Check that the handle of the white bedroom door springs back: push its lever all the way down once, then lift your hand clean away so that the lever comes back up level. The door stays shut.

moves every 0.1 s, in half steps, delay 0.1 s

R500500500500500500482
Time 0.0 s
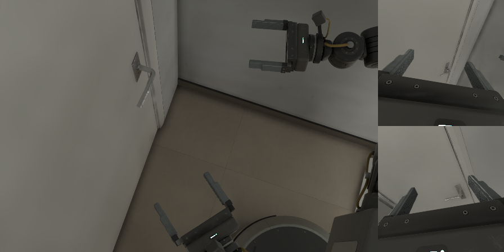C576 R543770367401507511513527595110e654809362 L501754280447507584585506553110e497720182

R490510496502500498500
R472526492504498494463
R448548484506498490500
R428566480506496486464
R416578477508496482500
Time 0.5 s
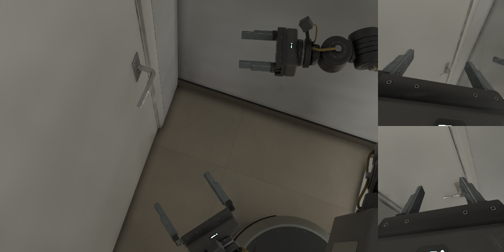C576 R535777365401512510513524596069e652808363 L501754280447507584585507553110e497720182

R414580477510496482475
R414580479510496482500
R414580479510496484478e422504516
R412580481510496482500e406530507
R410580481508494482477
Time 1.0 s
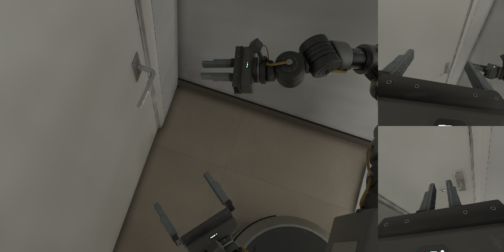C576 R513798359404526509512513598019e637804369 L501754280447507584585507553110e497720182

R408576483510494482500
R408576485510496482500
R412568487510496484500
R420560489508496484500
R432546492506496488500
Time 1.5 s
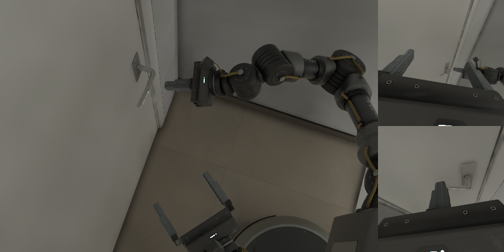C576 R490817356409540507510503599000e611816365 L501754280447507584585506553110e497720182

R448532498504498490500
R468520500
R488508500502500498500
hold
hold
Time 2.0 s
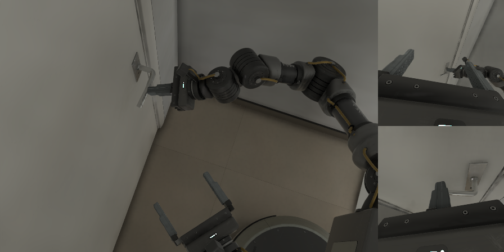C576 R480824355411545507508500600000e598818362 L501755280447507584585506553110e497720182

hold
R484510502
R466522504
R456534506
R456542506
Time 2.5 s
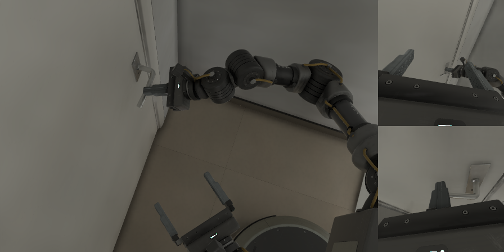C576 R476826356411545507508500600000e596819360 L501754280447507584585506553110e497720182

R466548506500500500500
R478550502
R488550502
R494550502e504524482
R498546506e506522484
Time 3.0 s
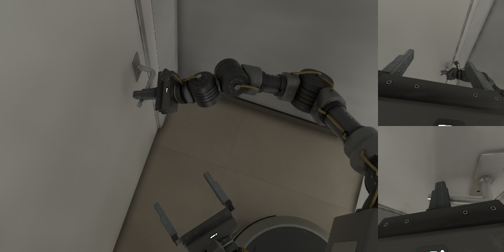C576 R469839357411545507508500600000e592824355 L501754280447507584585506553110e497720182

R500554510e506518486
R502560518e508514492
R504558524e508512494
R504552528
R504546530 L496502510
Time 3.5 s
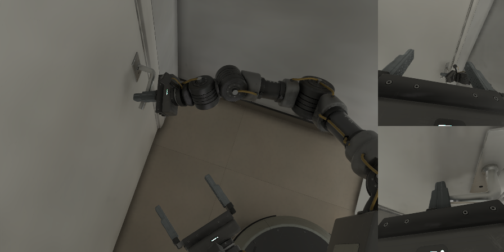C576 R468846358410544507507499600000e593828352 L502754279447507584585506553110e497720182

R506536528
R506530526
hold
hold
hold
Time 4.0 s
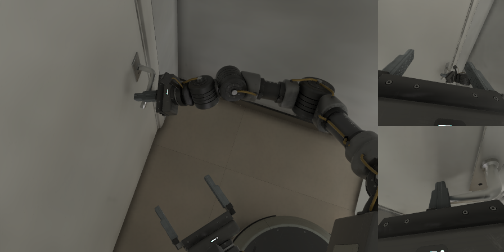C576 R468848359410544507507499600000e593828352 L502754278447507584585506553110e497720182

R506528526
R506532528
R508534530
R506534530
R506534530
R508532532
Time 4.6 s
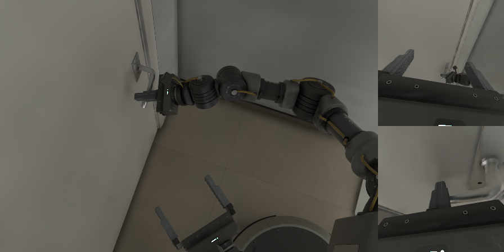C576 R469850359410544507507499600000e594828352 L502754278447506584585506553110e497720182

R508534532
R508534534
R508534534
R508536534
hold
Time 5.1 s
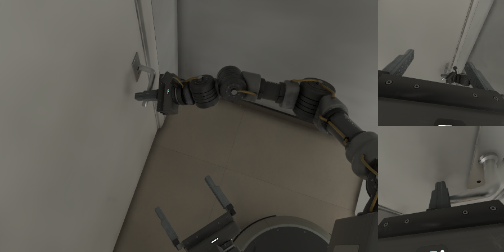C576 R469851360410544507507499600000e594829352 L502754278447506584585506553110e497720182

hold
R502526528
R496514522
R490500514
R484488508
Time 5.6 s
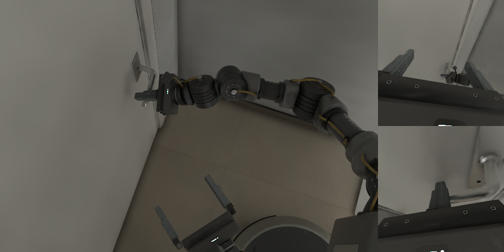C576 R469850360411545507508499600000e593828352 L502754279447507585585506553110e497720182

R480476506
R480468506
R484458502
R492444500
R506432494498496498500
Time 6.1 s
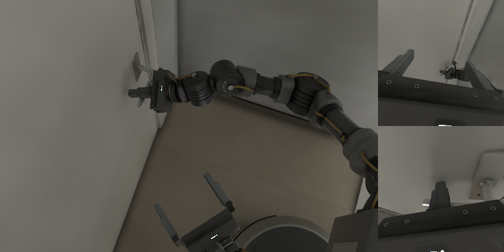C576 R465840359411546508509499600000e589824353 L501754280447507584585506553110e497720182

R522424488500494498540e498470522
R548430482500490494540
R570446478500488492540
R586458479500488492540
R592474477500486492540
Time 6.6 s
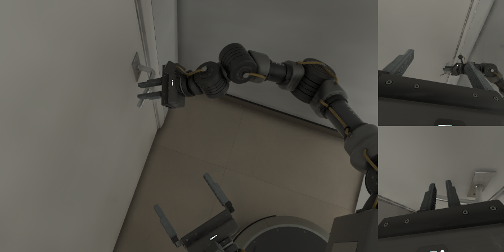C576 R476823355413549502501499600029e591816360 L501754280447507584585506553110e497720182

R596480475500486492540
R594486473500486492540
R582490475500488492540
R564496480498490492531
R536500488
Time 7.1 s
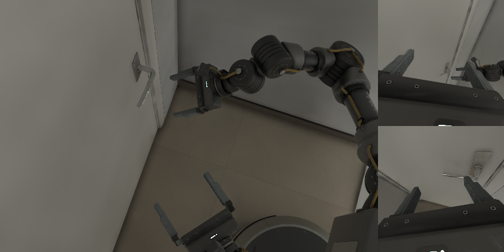C576 R498819349417555493491499600101e608809369 L501754280447507584585506553110e497720182

R512502496500498498500
hold
hold
hold
hold
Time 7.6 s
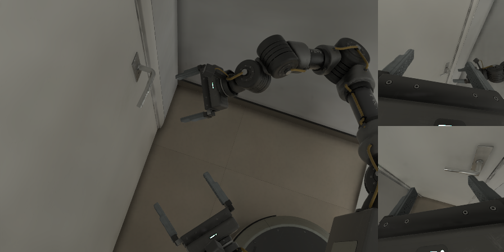C576 R501819348418556491489500599110e611807370 L501754280447507584585506553110e497720182

hold
hold
hold
hold
hold
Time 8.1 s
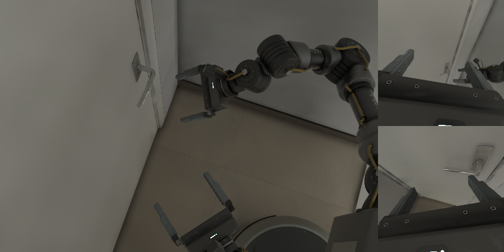C576 R501819348418556491489500599110e611807370 L501754280447507584585506553110e497720182

hold
hold
hold
hold
hold
